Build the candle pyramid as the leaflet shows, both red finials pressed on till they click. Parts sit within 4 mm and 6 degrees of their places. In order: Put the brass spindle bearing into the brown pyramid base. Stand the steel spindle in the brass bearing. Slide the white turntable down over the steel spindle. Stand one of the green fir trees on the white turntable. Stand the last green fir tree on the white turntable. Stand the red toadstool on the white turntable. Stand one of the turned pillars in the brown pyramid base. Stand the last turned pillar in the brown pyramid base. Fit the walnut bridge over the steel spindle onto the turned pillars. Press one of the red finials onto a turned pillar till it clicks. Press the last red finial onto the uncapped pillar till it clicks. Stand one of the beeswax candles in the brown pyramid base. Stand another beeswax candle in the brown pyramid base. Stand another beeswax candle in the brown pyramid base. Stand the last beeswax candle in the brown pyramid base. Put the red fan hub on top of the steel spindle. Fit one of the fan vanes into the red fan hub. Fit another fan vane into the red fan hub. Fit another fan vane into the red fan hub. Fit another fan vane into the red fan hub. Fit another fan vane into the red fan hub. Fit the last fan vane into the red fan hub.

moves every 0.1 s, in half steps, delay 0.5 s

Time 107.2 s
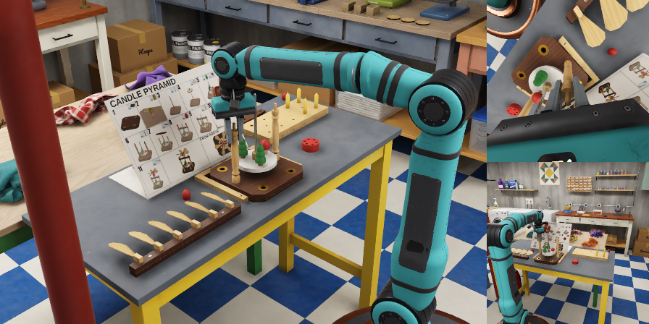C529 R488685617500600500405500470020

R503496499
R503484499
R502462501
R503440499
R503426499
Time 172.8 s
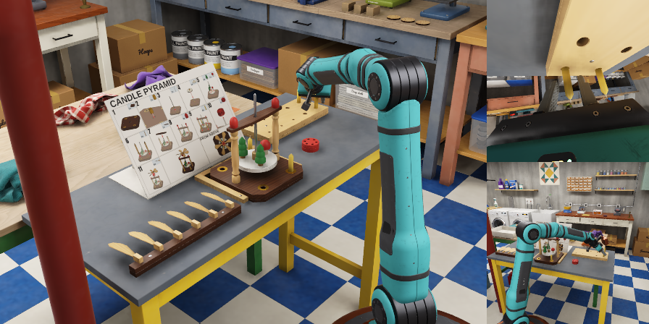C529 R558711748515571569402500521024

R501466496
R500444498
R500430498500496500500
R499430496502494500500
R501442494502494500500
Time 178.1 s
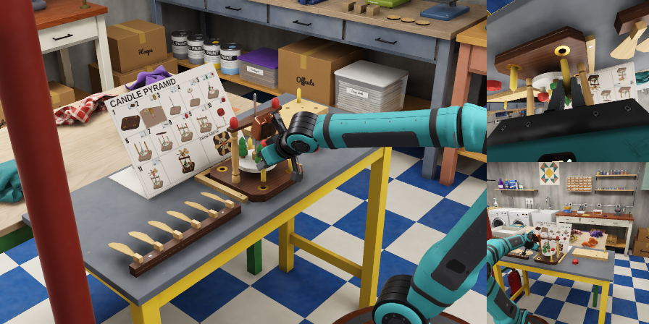C529 R506701610454570554423500436012

R501516498
R501512498
hold
hold
hold
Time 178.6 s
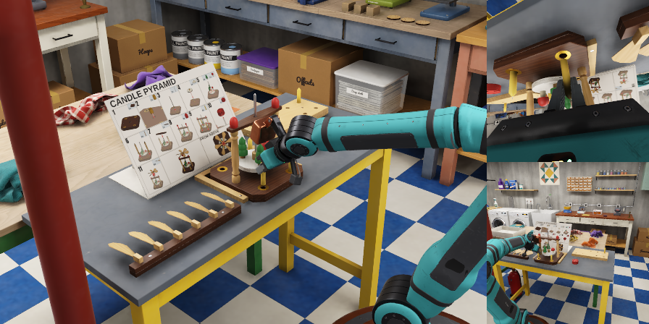C529 R506706610455571554423500436012

R501508498
R501518498
R501520498
R500514500
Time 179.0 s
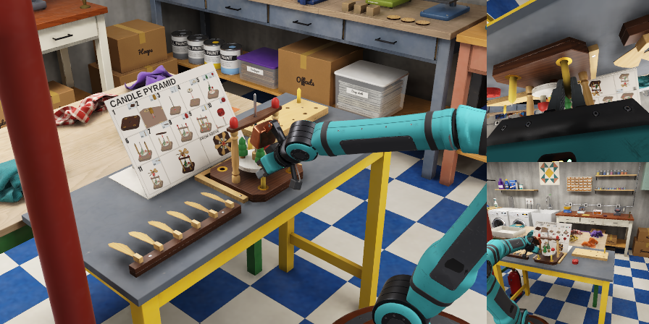C529 R506708610455571554423500436012

R500506500
R500502500500500500516
hold
hold
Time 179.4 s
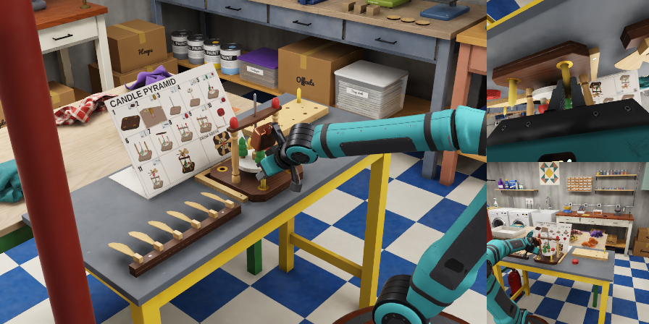C529 R506710610455571554423500436012

R501498498
R503496497
R512482486
R521466476
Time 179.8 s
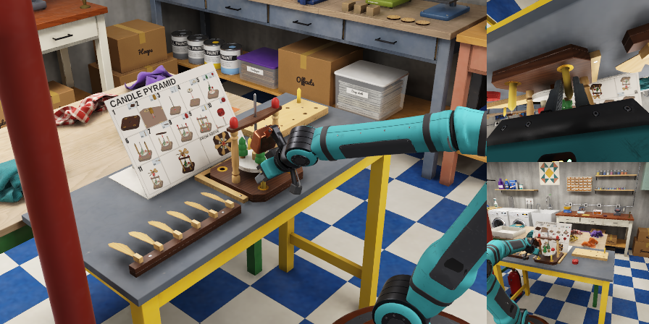C529 R506711610455571554423500436028

R526450469
R522446474
R517452489
R516460506
R530468536500502500500
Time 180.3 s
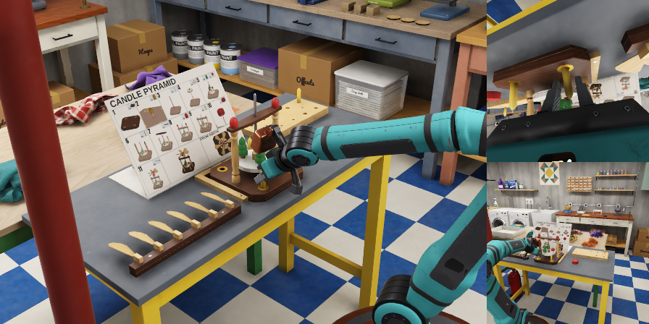C529 R508708608455571554423500436028

R548474564
R561484580500504500500
R565490585
R565496585501504498500
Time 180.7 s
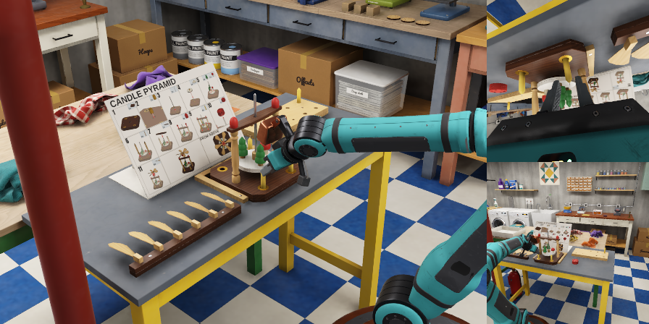C529 R512699606455571554424500436028

R564498586
R564500586501504498500
R566500590
R570500592501504498503
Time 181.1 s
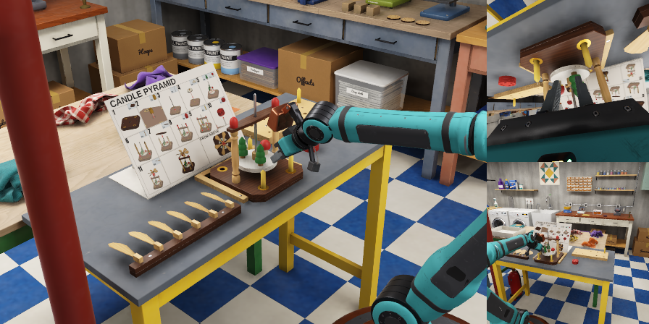C529 R522697620455571554423499437028

R572500599
R572500603502504501500
R565500612502504501500
R554500616
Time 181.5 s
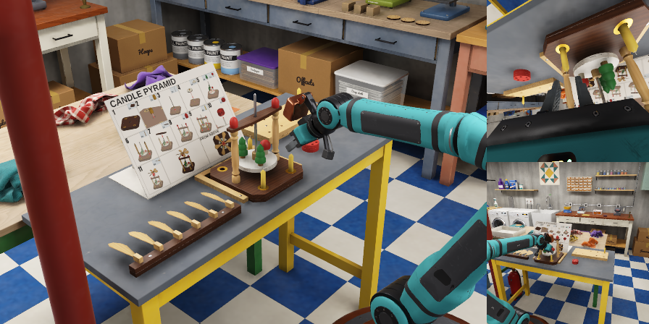C529 R534697636456571555422500438028

R539502623501504498500
R527502626501504498500
R513500628501504498500
R504500625501504498500
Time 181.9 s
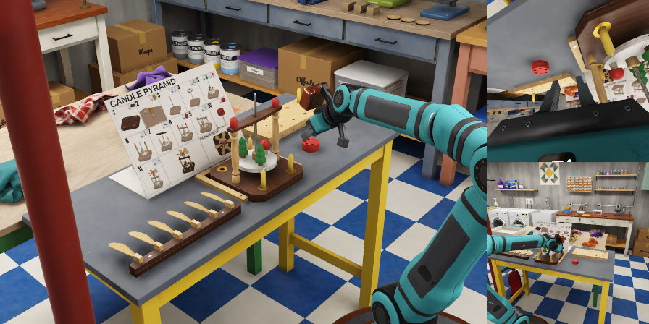C529 R545697652456571556421499439031

R497498625500504500500
R496498624500504500503
R497498626502504501500
R496498625
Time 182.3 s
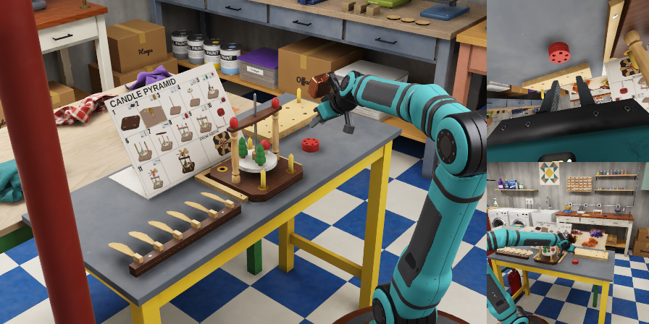C529 R550697678458571556420500441031

R497498625503504500500
R496498624
R496498624502504501500
R495498623
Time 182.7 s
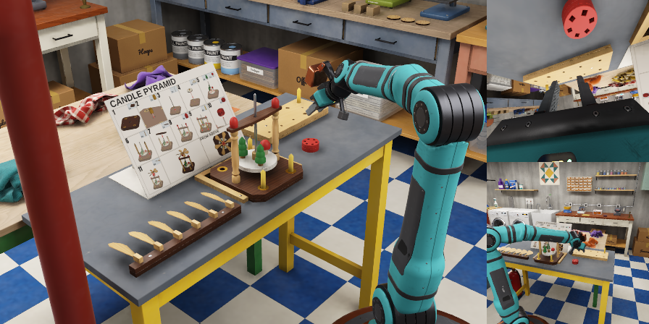C529 R549697702459571557418500442034

R496498623502504501500
R496498620
R496504606
R496510589502502501500
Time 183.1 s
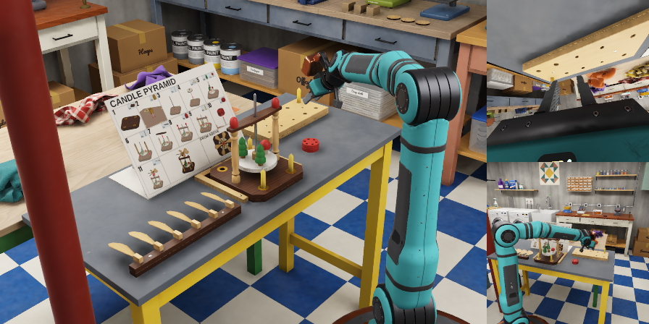C529 R549697722460571558417500444034

R496514560
R497516537
R499514516
R501510506
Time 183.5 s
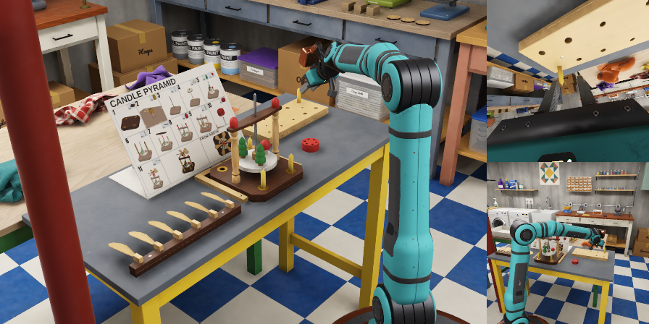C529 R548698745461571558417500445034

R500504500501502498500
hold
hold
hold
